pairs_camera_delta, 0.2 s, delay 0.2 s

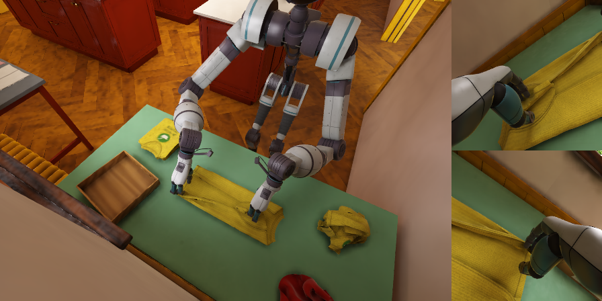R -194 169 1023, -3 58 81, -48 70 -52, 39, tips 22 29 153, 30 87 155, 6 88 154. L 136 260 961, -3 58 81, 48 -71 52, 39, tips 21 -28 153, 30 -88 154, 6 -88 154. Base. Camera 974, 2 -58 -82

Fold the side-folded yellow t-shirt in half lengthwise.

R: position x=+7 y=-10 z=+7 rotation rx=+0.1 ry=+0.0 rz=+0.0 grip=+1 thumb thumb_x=+0 thumb_y=+0 thumb_z=+0 index index_x=+0 index_y=+0 index_z=+0 middle middle_x=+0 middle_y=+0 middle_z=+0 | L: position x=+7 y=-10 z=+7 rotation rx=+0.1 ry=+0.1 rz=+0.0 thumb thumb_x=+0 thumb_y=+0 thumb_z=+0 index index_x=+0 index_y=+0 index_z=+0 middle middle_x=+0 middle_y=+0 middle_z=+0 | base forward=+0 left=+0 turn_left=+0.0
